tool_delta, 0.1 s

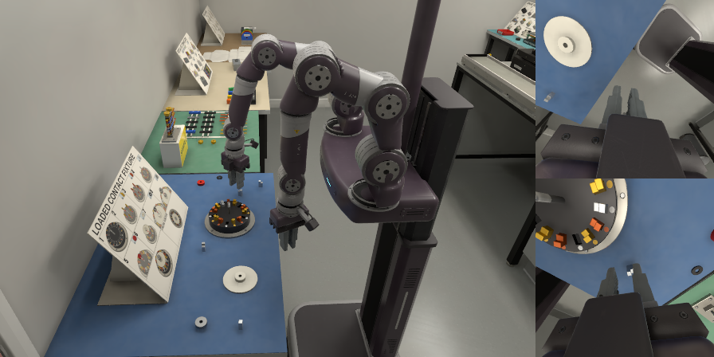R -114 802 1152, 0 100 -1, -79 0 62, 26. L 57 755 788, -1 100 0, 90 1 44, 14. Base. Camera 877, 0 56 83, 100 0 0

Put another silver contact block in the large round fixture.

R477503509500499490500 L500500500500500500500
